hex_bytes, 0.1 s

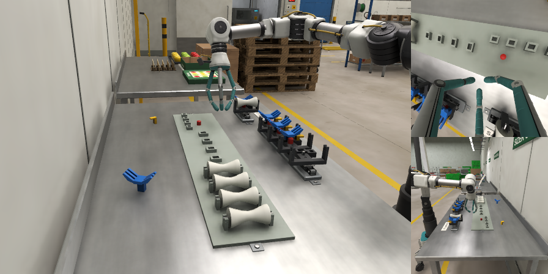R 67 354 1205, 6 94 -33, 7 33 94, 25, tips 0 -19 200, 17 10 200, -17 9 200. Base. Camera 438, 1 37 93, 100 -2 0

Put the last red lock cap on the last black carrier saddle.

8E881783972B834855DAB800800800800800800800800800800800800
